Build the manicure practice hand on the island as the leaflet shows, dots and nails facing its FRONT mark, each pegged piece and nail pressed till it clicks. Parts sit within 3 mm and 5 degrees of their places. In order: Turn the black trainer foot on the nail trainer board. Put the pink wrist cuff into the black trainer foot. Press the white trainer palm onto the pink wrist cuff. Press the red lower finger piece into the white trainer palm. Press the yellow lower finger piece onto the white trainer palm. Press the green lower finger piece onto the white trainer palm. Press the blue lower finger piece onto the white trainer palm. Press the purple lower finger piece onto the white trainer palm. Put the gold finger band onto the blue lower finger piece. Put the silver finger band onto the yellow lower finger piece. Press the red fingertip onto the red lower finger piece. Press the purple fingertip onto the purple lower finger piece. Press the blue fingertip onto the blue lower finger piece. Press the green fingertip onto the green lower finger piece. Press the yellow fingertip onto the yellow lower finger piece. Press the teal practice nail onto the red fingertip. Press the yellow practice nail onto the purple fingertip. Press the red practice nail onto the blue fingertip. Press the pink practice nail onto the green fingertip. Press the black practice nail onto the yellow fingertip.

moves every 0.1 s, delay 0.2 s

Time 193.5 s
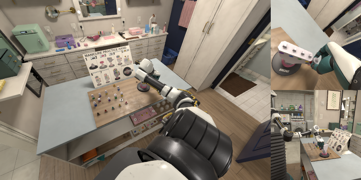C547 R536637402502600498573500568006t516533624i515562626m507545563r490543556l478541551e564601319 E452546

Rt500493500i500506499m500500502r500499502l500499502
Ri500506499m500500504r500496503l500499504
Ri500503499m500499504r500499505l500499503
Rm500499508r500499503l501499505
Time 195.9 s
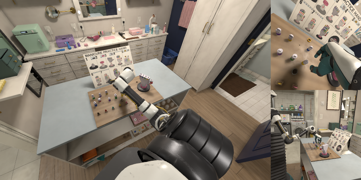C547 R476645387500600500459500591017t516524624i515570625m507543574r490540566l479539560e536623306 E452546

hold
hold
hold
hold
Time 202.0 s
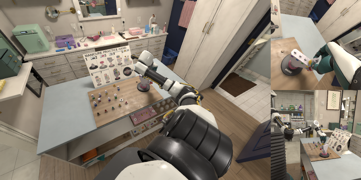C547 R529623407503600503551496586004t516534624i516560625m507545562r490543556l478542551e566594323 E452546

hold
R499500499
R499502499
R500504499
R500506498
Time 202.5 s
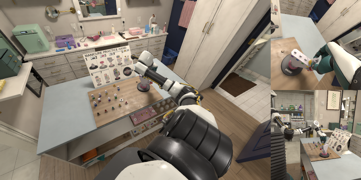C547 R529623408503600502551496586004t516534624i516560625m507545562r490543556l478542551e566595323 E452546

R500509498
R500512498
R500512499
hold
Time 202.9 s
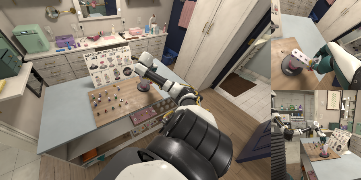C547 R530624408503600504551495586004t516534623i516561625m507545562r490543556l478542551e566595323 E452546

hold
R499503499
R499495499
R499495499
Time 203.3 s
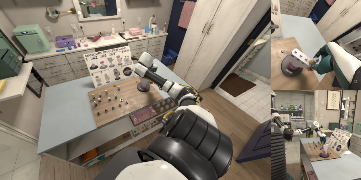C547 R530625409503600504551495586004t515534623i516561625m507545562r490543556l478542551e565596324 E452546

R499495499
hold
hold
Rt502521492i503480491
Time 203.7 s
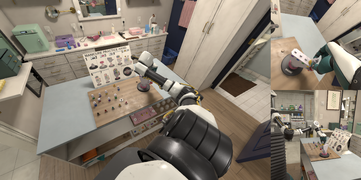C547 R530624407503600502551497586004t515534624i516560625m507545562r490543556l478542551e566595323 E452546

Rt501507498i501493498
Rt500499500i500501500
Rt500497500i500503500
Rt500495500i500504500
Rt500494500i499506500m500499505r500498504l500498504
Ri499504500m500498507l500499503
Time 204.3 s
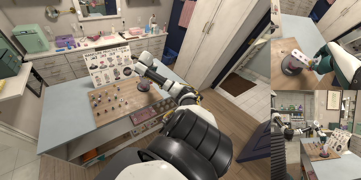C547 R529623408503600503551496586008t515531624i516563625m507545562r490543556l478542551e566595323 E452546

Rm499499508r500498507l501498506
R500498499m499500506r500500504l500500503
R500492498m500500502r500500502l500500503
R499485498500499500500m500500502r500500502l500500502
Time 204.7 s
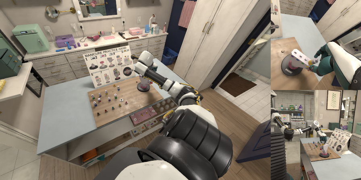C547 R530623408503600502551496586015t515526624i515568625m506544571r490541562l478540556e566595323 E452546

R497475498500495500500m500500502
R492470496500491500500r500500502
R476477489500485500500m500500502r500500502l501500501
R459491482499481500500
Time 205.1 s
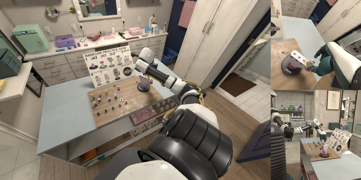C547 R528616407503600503546496589015t515525624i515568625m506543573r490541564l478540558e570587325 E452546

R448504478499478501500l501499501
R446512478499478500500
R447516478499479500500
R449518478499481500500
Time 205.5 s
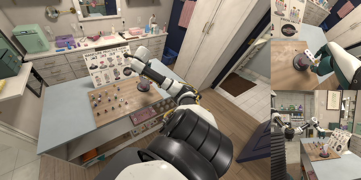C547 R513615401502600502524497597015t515525624i515568625m506543574r490541566l479539559e564594324 E452546

R450520478499483501500
R451522478500484501500
R451523479500483501500
R452525479500482500500
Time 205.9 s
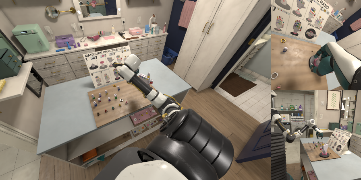C547 R494623392501600501498499600015t515525624i515568625m506543574r490541566l479539560e546611318 E452546

R453527480499481500500
R455529480499481500500
R460530482499482501500
R468531485500484501500
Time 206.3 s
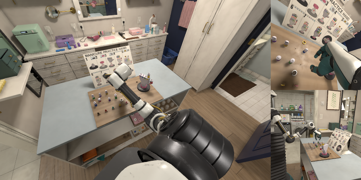C547 R475633385501600501474500596015t515525624i515568625m506543574r490541566l479539560e529622308 E452546

R480527490500488501500
R491520495500493501500
R498510498500497500500
hold
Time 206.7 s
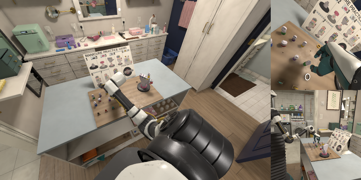C547 R464645380500600500455500589015t515525624i515568625m506543574r490541566l479539560e521626301 E452546

hold
hold
hold
R500504500500499501500
R500509501
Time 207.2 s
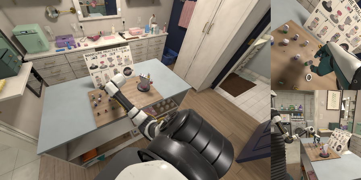C547 R464647380500600500454500589015t515525624i515568625m506543574r490541566l479539560e521626300 E452546

R500515501
R499517500
R499517499
R500513498
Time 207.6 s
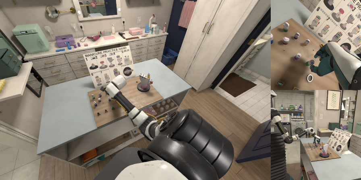C547 R463652381500600500453500588015t515525624i515568625m506543574r490541566l479539560e522627299 E452546

R501506498
hold
R500499499
hold
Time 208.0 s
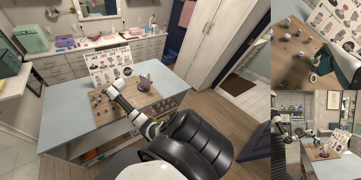C547 R463657381500600500453500588015t515525624i515568625m506543574r490541566l479539560e523628298 E452546

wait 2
Rt500504500i500495500
hold
Ri500495500
Rt500503500i500495500
